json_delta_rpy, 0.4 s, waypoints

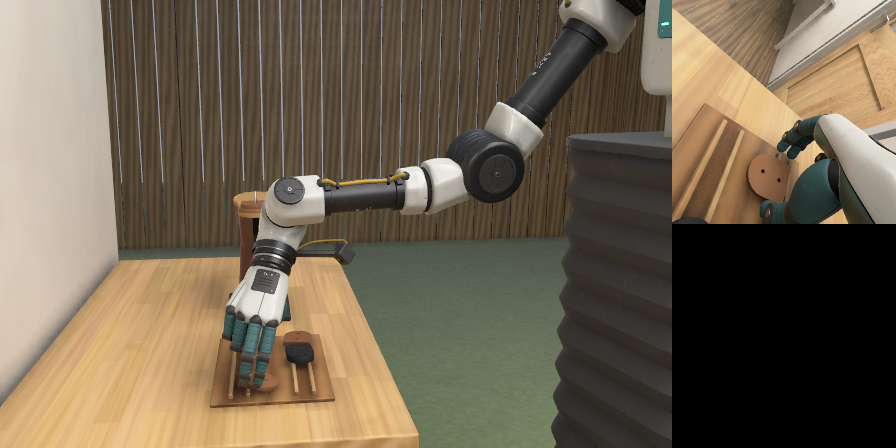R 550 -236 36, 21 -4 -98, 38 92 5, 57, tips 15 11 124, 24 82 125, 6 83 125, -10 40 66, -22 39 60. Base. Camera 731 650 420, -31 -93 -20, -95 32 0

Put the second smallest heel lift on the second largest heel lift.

{"arm": {"position": {"x": 2.9, "y": -0.6, "z": -12.0}, "rotation": {"roll": -0.1, "pitch": -0.4, "yaw": -0.5}, "thumb": {"thumb_x": -0.1, "thumb_y": 0.6, "thumb_z": 0.0}, "index": {"index_x": 0.0, "index_y": -0.2, "index_z": 0.0}, "middle": {"middle_x": 0.0, "middle_y": -0.2, "middle_z": 0.0}, "ring": {"ring_x": -0.1, "ring_y": 0.0, "ring_z": -0.5}, "little": {"little_x": 0.2, "little_y": 0.0, "little_z": 0.0}}}
